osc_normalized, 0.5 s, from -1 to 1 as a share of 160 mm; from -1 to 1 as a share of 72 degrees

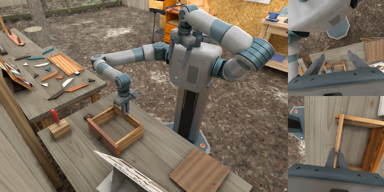R 510 -216 94, 0 0 -100, 98 -20 0, 12. L 288 -11 434, -4 -13 -99, 31 94 -14, 97. Base. Camera 1135 360 911, -64 -45 -62, -57 82 0

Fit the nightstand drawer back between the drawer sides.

[0.004, -0.003, -0.215, 0.000, 0.000, 0.000, 1.00, 0.000, 0.000, 0.000, 0.000, 0.000, 0.000, -0.52, 0.000, 0.000, 0.000]
